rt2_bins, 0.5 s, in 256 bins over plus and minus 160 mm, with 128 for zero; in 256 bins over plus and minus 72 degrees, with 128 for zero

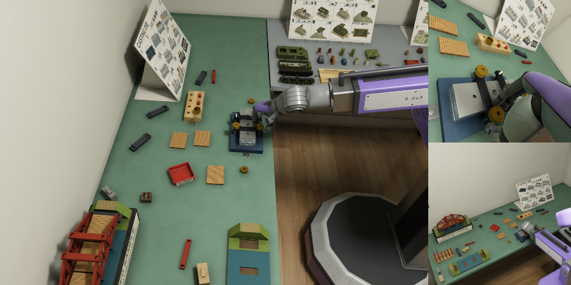R 636 -80 77, -2 0 -100, 66 -75 -1, 30, tips 15 25 122, 23 70 123, 6 70 122, -8 30 73, -18 31 66. Base. Camera 758 807 975, 3 -66 -75, -100 -7 2

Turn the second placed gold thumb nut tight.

0 127 128 128 129 128 218 174 128 128 128 128 128 128 128 128 128 127 129 131 128 129 130 128 128 128
